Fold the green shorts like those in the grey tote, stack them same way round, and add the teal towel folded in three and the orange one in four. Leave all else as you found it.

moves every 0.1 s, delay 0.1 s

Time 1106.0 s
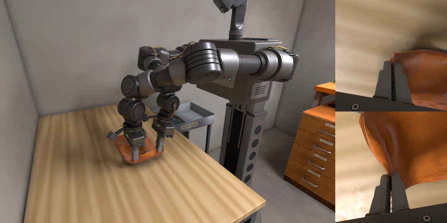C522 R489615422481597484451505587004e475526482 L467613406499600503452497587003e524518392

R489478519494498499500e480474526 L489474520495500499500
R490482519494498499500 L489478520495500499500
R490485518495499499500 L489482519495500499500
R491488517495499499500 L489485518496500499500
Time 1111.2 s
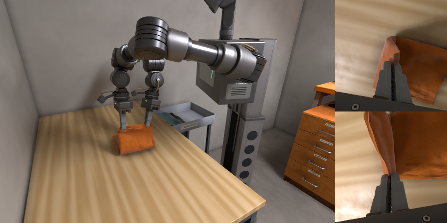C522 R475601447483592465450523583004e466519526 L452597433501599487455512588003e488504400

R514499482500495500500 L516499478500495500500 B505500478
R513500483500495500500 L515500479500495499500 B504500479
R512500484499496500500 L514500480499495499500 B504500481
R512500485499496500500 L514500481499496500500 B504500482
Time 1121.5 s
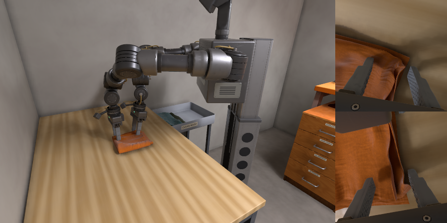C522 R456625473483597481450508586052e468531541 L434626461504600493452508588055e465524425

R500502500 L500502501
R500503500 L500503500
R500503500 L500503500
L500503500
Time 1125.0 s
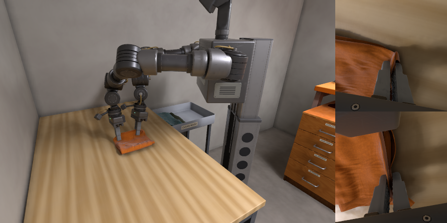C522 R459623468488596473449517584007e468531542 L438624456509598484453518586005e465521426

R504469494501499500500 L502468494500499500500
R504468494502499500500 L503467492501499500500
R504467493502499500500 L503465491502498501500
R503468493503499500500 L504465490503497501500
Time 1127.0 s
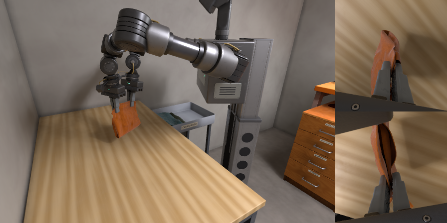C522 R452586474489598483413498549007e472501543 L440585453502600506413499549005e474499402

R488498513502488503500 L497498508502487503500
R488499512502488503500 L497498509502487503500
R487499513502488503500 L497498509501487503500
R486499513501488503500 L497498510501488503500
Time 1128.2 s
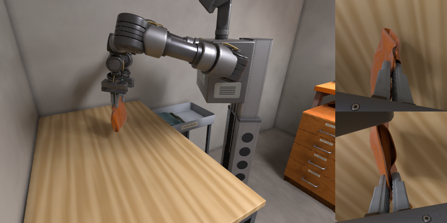C522 R437585488485597482401486508007e472497553 L435584464487599508401487504005e472501406

hold
hold
hold
hold
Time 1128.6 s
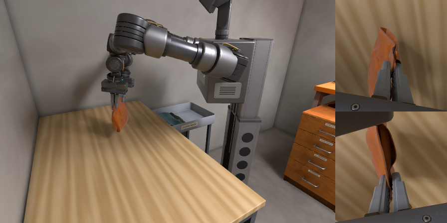C522 R437585487485597483401486508007e472497553 L435584463487599508401487504005e472501406

hold
hold
R500500500
hold
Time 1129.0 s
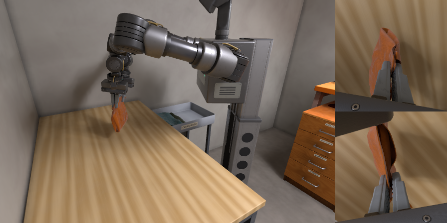C522 R437585487485597483401486508007e472497553 L435584463487599508401487504005e472501406

hold
hold
hold
hold
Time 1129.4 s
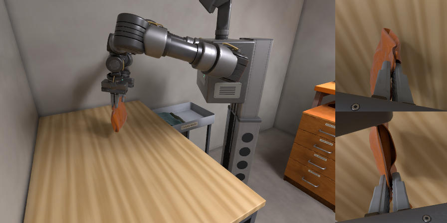C522 R437585487485597483401486508007e472497553 L435584463487599508401487504005e472501406

hold
hold
B500500498
B500500492
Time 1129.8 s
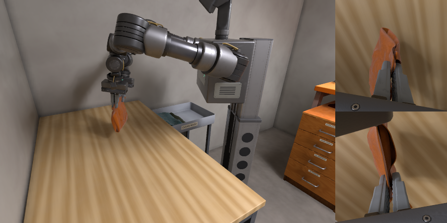C522 R437585487485597483401486508007e472497553 L435584463487599508401487504005e472501406

B500500482
B500500471
R500500503 B500500462
L500500503 B500500453
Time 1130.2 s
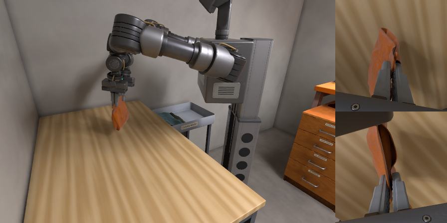C522 R437585494484597483402486513007e475497557 L434584470488599509401487509005e468501411

B500500446
B500500438
B500500432
R501499501 L501499501 B500500427
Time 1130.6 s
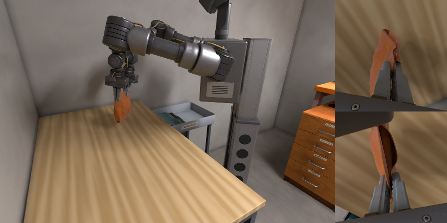C522 R439585516482597486405486528007e486497573 L432584493489599511404487524005e456501429

B500500422
B500500419
R501500501 B500500418
B500500417
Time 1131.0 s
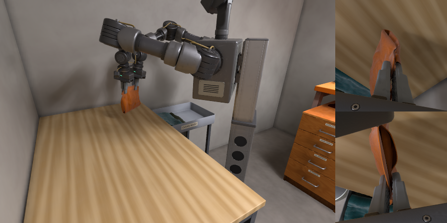C522 R449585551479597491415486551007e513497596 L437584531492599513413487548005e443501467

L500499500500501501500 B500500418
B500500419
B500500422
L501500500500500500500 B500500428
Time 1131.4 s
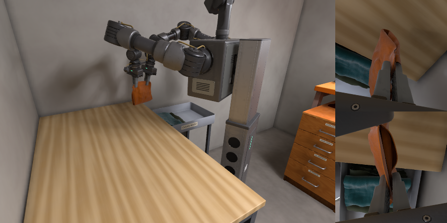C522 R464585577478597496428486568007e532497606 L448584560495599514426487565005e440501492

L500500499 B500500434
B500500440
B500500448
R499500499 B500500455
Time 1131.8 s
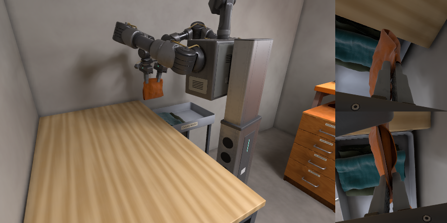C522 R485585600477597500444486582007e560497614 L465584587498599515442487580005e444501524

B500500465
R499500499 L499499499 B500500474
B500500484
R498499498 L498500498e500496498
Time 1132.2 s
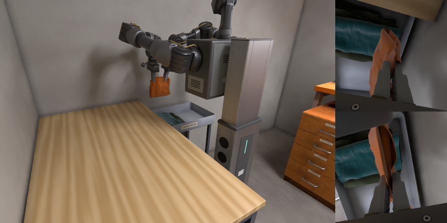C522 R495585609477597503452486587006e570497615 L475584597499599515450487585005e446501535

L499500498
L499500499500500500500
hold
L501500500
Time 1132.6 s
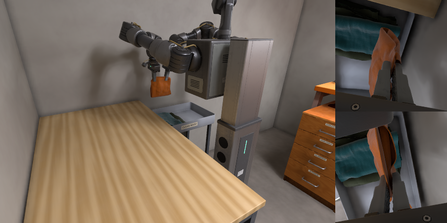C522 R496585609477597503453486587006e569497615 L474584597500599515450487585005e447500535

hold
hold
hold
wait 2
R500511502500501503500 L500511502500500503500
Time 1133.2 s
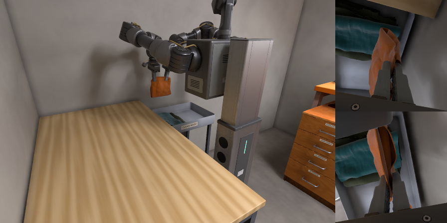C522 R496585609477597503453486587006e569497615 L475584597499599515450487585005e447500535

R499521503500502506500 L499521504501501506500
R500529505500502508500 L499528505501501507500
R499528506500502509500 L499528506501501507500
R499527504500502509500 L499527505502501507500
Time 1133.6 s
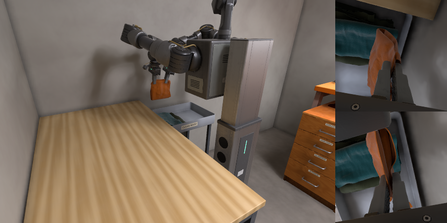C522 R495593610470595504456482588006e573505620 L474592599493598516451483586005e449505540

R499526503500502509500 L500526503502501508500
R500525502500502509500 L500526502502501508500
R501525502500502508500 L501526502501501507500
R501526502500502508500 L501526503501501507500e511514513
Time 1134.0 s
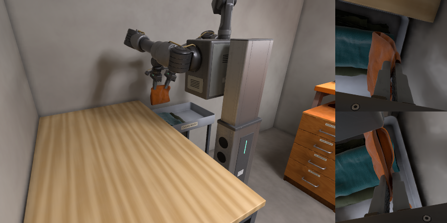C522 R495604611459591505460477589006e577515625 L474603600483597518455476586005e453511545

R501527502501502508500 L501526502502501507500e512514513
R501527502501502507500 L501526502502501506500
R502526502501503507500 L502527501502501506500
R501525502500503507500 L500526501502500506500
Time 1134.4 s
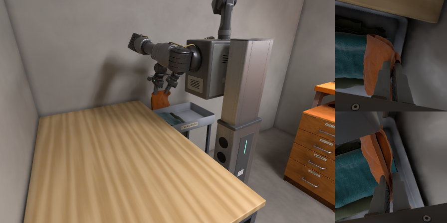C522 R495614613450586507465473590006e581525628 L475614601475595520458470586005e457518550

R501524501500502507500 L501525501502500506500
R501522502501502507500 L500522501501501506500
R501518500501502507500 L501519500502501506500
R503515496501502507500 L502515495502501506500
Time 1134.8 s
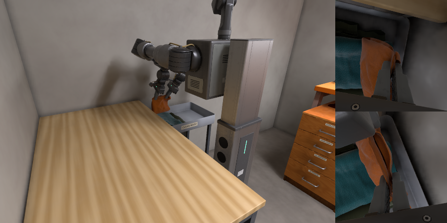C522 R496624613443581509471469590006e584536630 L475623602468592523461465585005e461525553

R506512490501502505500e506515501 L505512490502501505500
R511510483502502504500e504512500 L510510483502501505500
R513508477502503504500e503511500 L513509477502501505500
R515508474502503505500 L514509474502501505500
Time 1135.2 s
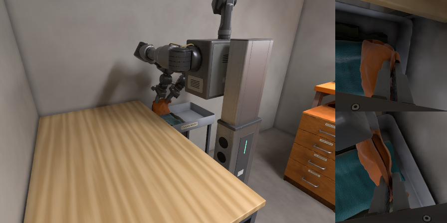C522 R498629610438578512474466590006e586540630 L477628598462589526464461585005e463528555

R515509475502503504500 L513510474502501504500e512509507
R514512477502502503500 L512513476502501503500e514510507
R512514479502502503500 L511515478503501502500
R511516480502502503500 L510517480503501502500e517512508
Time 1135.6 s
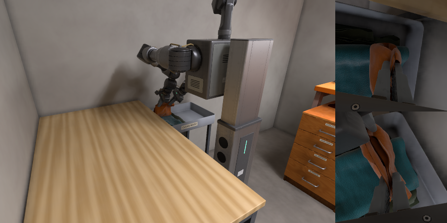C522 R504633599434574517480462590006e587548629 L483632587458586530468455583005e469533558

R511518482502502502500 L510518481502501502500e521512509
R510518483502502502500e506529494 L509519483502501502500e522514509
R509518485502502502500e510534493 L508519485502500502500
R507517488502502502500e509530493 L506518487502500502500
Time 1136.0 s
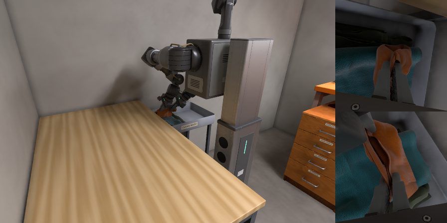C522 R508640591433571520483459590006e589560626 L487640580457584534470451582005e476539561

R506516490e508525493 L505516489
R505516491501501501500e509525492 L504517490501501501500
R505516492501501502500e507523492 L504516491501501501500
R504515494502501502500e506521491 L503516493502500502500
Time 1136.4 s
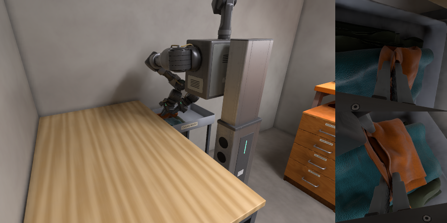C522 R510647587432570523485457589006e592569623 L489646576456582536471449581005e480546561

R503513496e507520492 L503514494
R501509498501501501500e506514494 L501510496501500501500
hold
hold
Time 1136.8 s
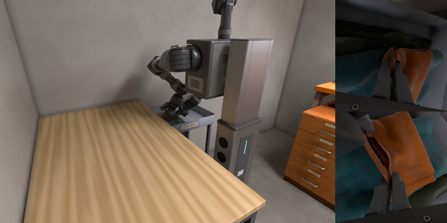C522 R511652585432569524486456589006e594575621 L491651574455581537472447580005e482550561

hold
hold
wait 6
R500499501500500500506 L499500500499500500510
R500499501500500500509
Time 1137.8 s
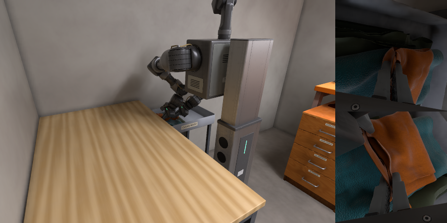C522 R511652585432569524487455589006e594575621 L491651574455581538472447580005e482550561

R500498501 L499499500499499500500
R500498500499500500508 L501499500499499500518
L501499500
R501499499499499499500 L501499499499500500503
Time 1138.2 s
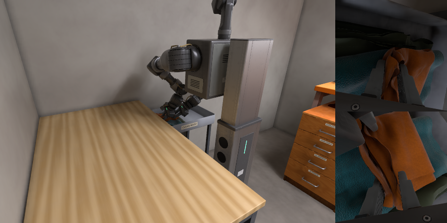C522 R511651585432569524487456589023e594575621 L490651574455582536471448581023e482550561

R502499496499498498500 L502499496497500499500
R504498494498498498500 L504499493496499498500
R506499489497497498500 L506499489496499497500
R508499486496497498503 L508498486496498498503
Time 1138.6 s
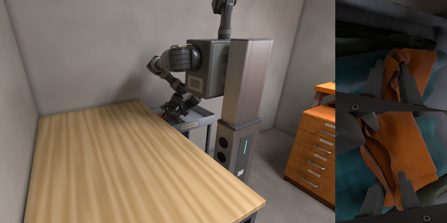C522 R513651583433571520483459590023e596574622 L492651571456584532469453583024e481549561

R509499483496497497500 L509498484496498498500
R509498483497497497505 L509498484496499498500
R508498486497497497500 L508498486496499497500e502495502
R507497489497497497507 L506497488496499497504e503491503
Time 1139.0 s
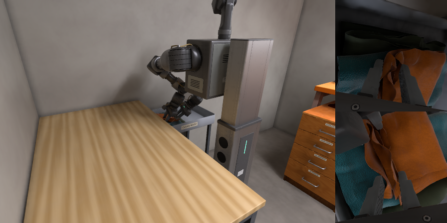C522 R516650576435575514478464591023e596575622 L495650565459587526466458584027e482549562

R505494492496497497500 L505494492495499497500
R504491494496497497503 L505491494495499497500
R504486497496497496500 L504486496495498497500
R504482498497497496500 L503482497495498497505
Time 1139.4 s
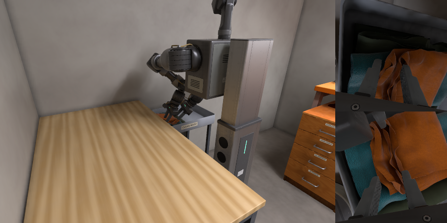C522 R518647574438578507473470591034e596571624 L497646562462590520463465586031e481544562

R504477499497497496500 L502478498495498496500e494470501
R504476498497497496505 L502476498496499496503e497463503
R505474499498497495500 L502474498497499496500e496464501
R506473500499498494503 L502473497498499496503
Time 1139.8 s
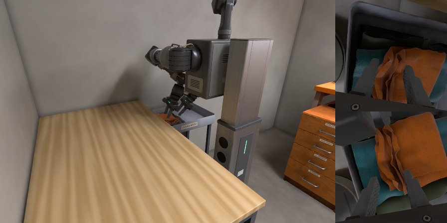C522 R520637573442581502467475591039e592561627 L498637561466593514460472587039e479531563

R507469502499498493500 L500469498498499496500
R508467503500498493503 L499467498498499496500
R509464504500499493500 L499464498498499496500
R510461504500499494503 L499461497498499495505
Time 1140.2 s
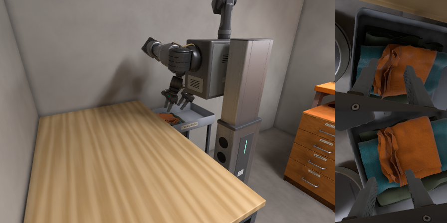C522 R523624574449586500463479590045e585544629 L498624560471595511457477587042e473518560

R511458504500499494500 L498457497498500495500
R511455505500498494500 L497455497499500496503e484454480
R512453505500498493500 L497453497499499496500
R512453506500498494500 L497453497498499496500
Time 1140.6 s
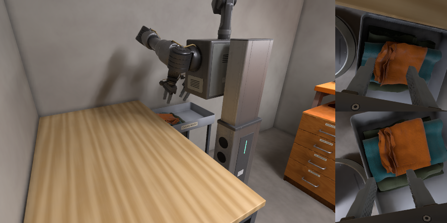C522 R527609576455589499460481590048e583528629 L497609559476597510456480588050e468506554

R508469503500499496500 L498469497
R503487501500500498503
hold
hold
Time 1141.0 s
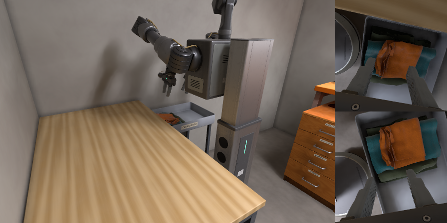C522 R530599577459591498459483590051e584513629 L497598558479597508455483588050e463493547

hold
hold
R500499499
L500500500
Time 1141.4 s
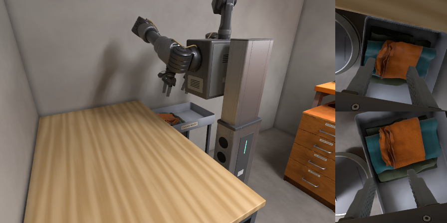C522 R530599577459591498459483590051e584513629 L497598559479597508455483588050e463494547

hold
hold
R496506501498507500500 L493496499500500499500
R491511502496514501500 L485492497500500498500
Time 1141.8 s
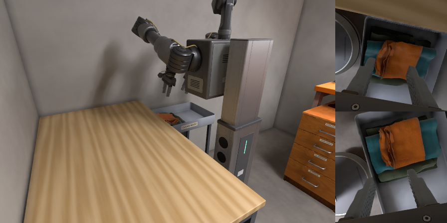C522 R529599577459591498459484590051e584513629 L496598559479598508455483588050e463494547

R487515503495518501500 L480491496
R487515503495519501503e489510496 L479491496500500498503
R488516503495519501500 L481491497
R489516503495519501500 L483491497500499498500
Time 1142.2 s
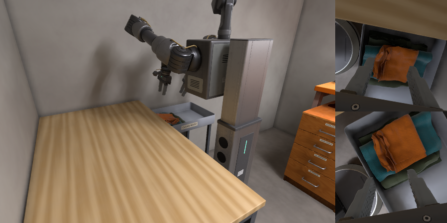C522 R524605579458591503486491599054e579518627 L488594557482598508454485588053e453491537

R488517502495519501500 L484492497
R488518503495519500500 L483492497500500498500
R488519503495518500500 L483492497500500498500
R488519504495518501500 L484493497
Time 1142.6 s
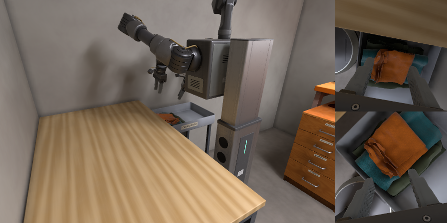C522 R519613580459591507512498599054e574525625 L481591556485599508453486587053e446490528

R488519503495519501500 L486493497500500499500e489495481
R488519503495519501503 L487494497500500498503e490496481
R488520503495519501500 L487494497
R487521503495518501500 L486495496500499498500
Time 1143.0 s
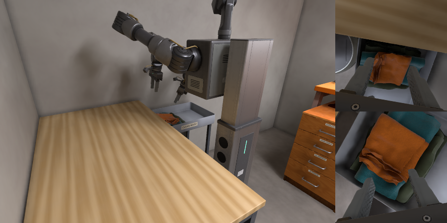C522 R514621581460591511537505593057e570532622 L476588555487599508453487587056e441489521

R487522503495517502500 L486495496
R486523503496517503500 L487494497499500499500
R484524504496517503500 L488494497499500499500
R483526504496517503500 L487495497499500498500
